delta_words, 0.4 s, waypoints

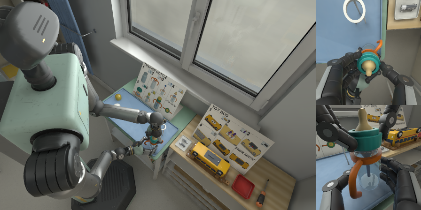R 40 1086 498, 89 21 41, 41 0 -91, 51, tips 0 -35 144, 23 33 146, 0 34 147, -23 33 147. L 45 1004 501, 0 100 2, 66 1 -75, 49, tips 0 34 145, 23 -24 146, 0 -32 146, -23 -22 146. Base. Camera 1139, 5 79 61, 100 -7 0

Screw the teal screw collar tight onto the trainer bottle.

R right 0 tipaway 0 close 15t500529491i500484496m500483496r500483496 L down 2 tipaway 0 close 14t500471492i500515495m500517495r500516495 B500500500
